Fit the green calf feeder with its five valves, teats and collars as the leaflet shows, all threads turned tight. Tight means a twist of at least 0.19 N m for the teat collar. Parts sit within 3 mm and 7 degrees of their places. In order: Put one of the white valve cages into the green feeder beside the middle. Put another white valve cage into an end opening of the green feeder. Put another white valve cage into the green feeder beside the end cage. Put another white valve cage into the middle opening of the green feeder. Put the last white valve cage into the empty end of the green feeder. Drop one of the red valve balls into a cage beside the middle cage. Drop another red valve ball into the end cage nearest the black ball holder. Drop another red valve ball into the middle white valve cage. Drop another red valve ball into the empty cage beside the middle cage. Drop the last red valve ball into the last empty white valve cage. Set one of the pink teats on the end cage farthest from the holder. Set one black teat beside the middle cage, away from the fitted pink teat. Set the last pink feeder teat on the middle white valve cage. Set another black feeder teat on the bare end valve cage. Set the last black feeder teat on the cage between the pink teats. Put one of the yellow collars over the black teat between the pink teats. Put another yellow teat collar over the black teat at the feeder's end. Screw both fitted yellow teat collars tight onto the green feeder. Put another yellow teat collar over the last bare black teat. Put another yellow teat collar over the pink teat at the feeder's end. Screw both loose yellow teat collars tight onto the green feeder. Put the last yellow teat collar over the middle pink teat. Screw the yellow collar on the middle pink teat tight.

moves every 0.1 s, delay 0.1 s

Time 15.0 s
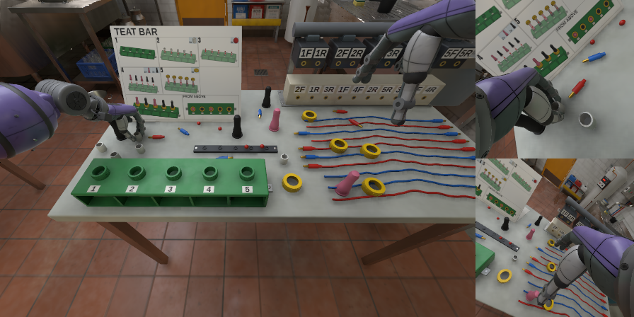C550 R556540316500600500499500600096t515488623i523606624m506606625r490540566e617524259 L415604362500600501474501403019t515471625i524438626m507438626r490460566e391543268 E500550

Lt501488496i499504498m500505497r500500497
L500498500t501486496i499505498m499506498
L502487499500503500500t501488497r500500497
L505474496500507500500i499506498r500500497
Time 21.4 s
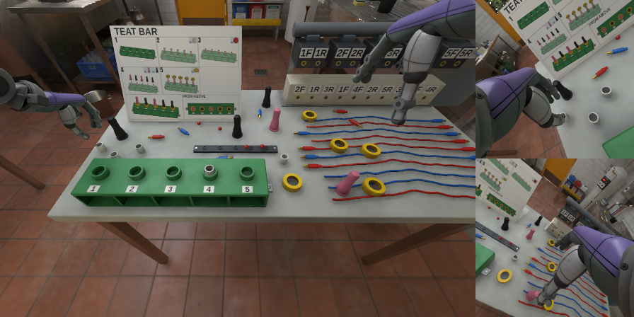C550 R556540316500600500499500600096t515488623i523606624m506606625r490540566e617524259 L393588349500600499495499400032t515477624i524430626m506430626r490460566e380534251 E500550

L496505501
L500500500500500500500
hold
hold
L500510501
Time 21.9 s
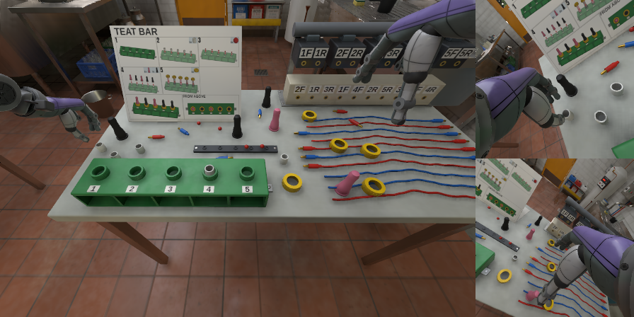C550 R556540316500600500499500600096t515488623i523606624m506606625r490540566e617524260 L390591350500600500500500400032t515477624i524430626m506430626r490460566e380535252 E500550

L500520501
L500525500
L500522500
L501519500
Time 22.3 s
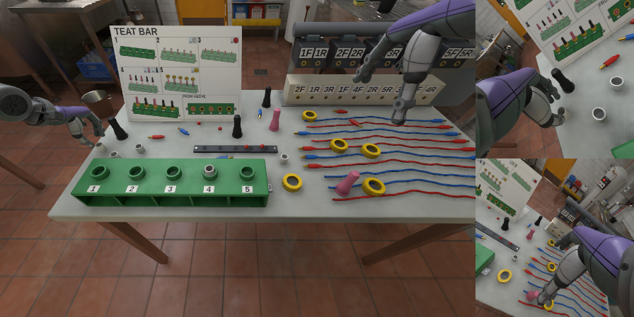C550 R556540316500600500499500600096t515488623i523606624m506606625r490540566e617524259 L390599350500600500500500400032t515477624i524430626m506430626r490460566e381537253 E500550

L500515500
L500508500
hold
hold
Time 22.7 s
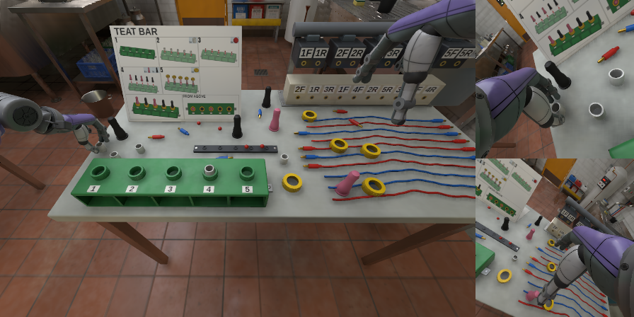C550 R556540316500600500499500600096t515488623i523606624m506606625r490540566e617524260 L390604350500600500500500400032t515477624i524430626m506430626r490460566e382539253 E500550

Lt500497500i500504500m500503500
Lt500495500i500506500m500506500
Lt500495500i500506500
Lt500495500i500506500m500506500
Lt500495500i500506500m500506500
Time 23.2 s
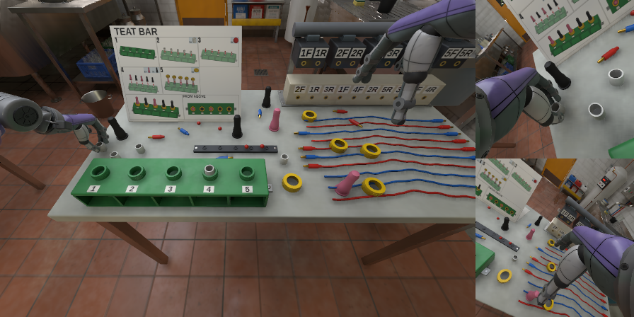C550 R556540316500600500499500600096t515488623i523606624m506606625r490540566e617524260 L390604350500600500500500400022t515472625i524436626m506435626r490460566e382539253 E500550

Lt500495500i500506500m500506500
Lt500498499i499503499m500502499
Lt500492498i499503499m500503498
Lt501486496i499505498m500505497r500500497
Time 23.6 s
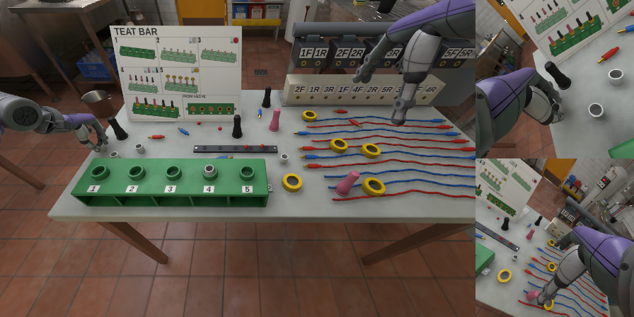C550 R556540316500600500499500600096t515488623i523606624m506606625r490540566e617524260 L390603350500600500500500400018t515472625i524441626m506438626r490460566e382539253 E500550

L500498500t501488497
L501487499500503500500r500500497
L503474496500505500500r500500497
L508463487500508500500
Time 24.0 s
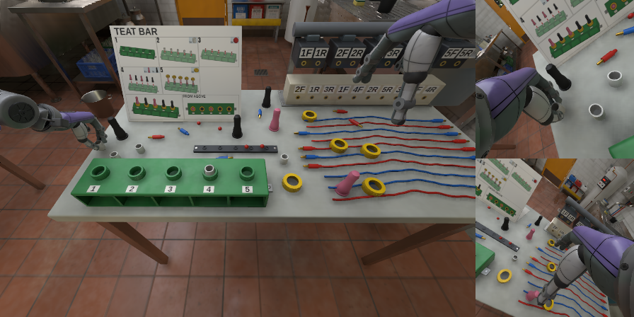C550 R556540316500600500499500600096t515488623i523606624m506606625r490540566e617524259 L390600349500600500497500400016t515470624i524441626m507438626r490460562e381539253 E500550

L516459477500510500500r500500497e490482480
L522462468500511500500
L526467462500511500500t501487496i498505498m499507497r500499497
L529474458499511500500t501486496i498506498m499508497
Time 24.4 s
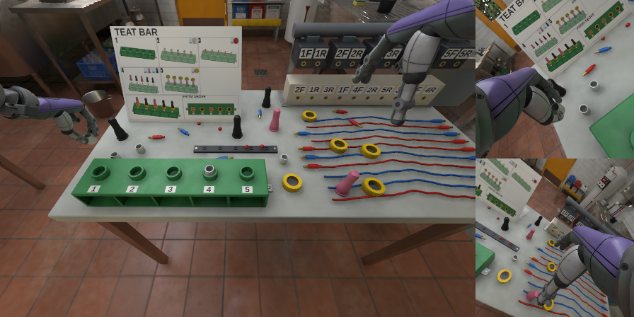C550 R556540316500600500499500600096t515488623i523606624m506606625r490540566e617524259 L397585340499600501484501401016t515470624i524441626m507438626r490460559e378533245 E500550

L530479457499511500500t501485496r500499498
L531484456499511499500i499507498r500499499
L529490457499510499500
L523501466499509499500r500499499
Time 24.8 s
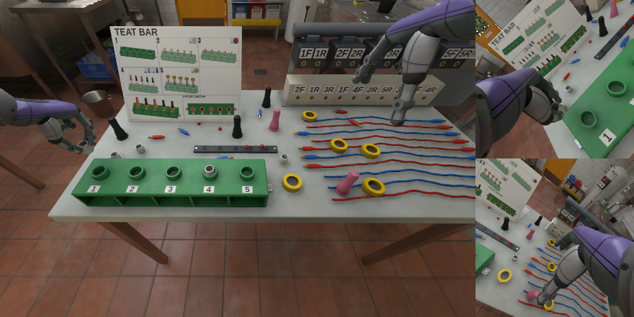C550 R556540316500600500499500600096t515488623i523606624m506606625r490540566e617524259 L410577322499600500469500405015t515470624i524441626m506438626r490458557e374529232 E500550

L515510479500507500500
L508510490t501488496i499506498m500507497r499499499
Lt501490497i499505498m500506497
L500501500499500499500
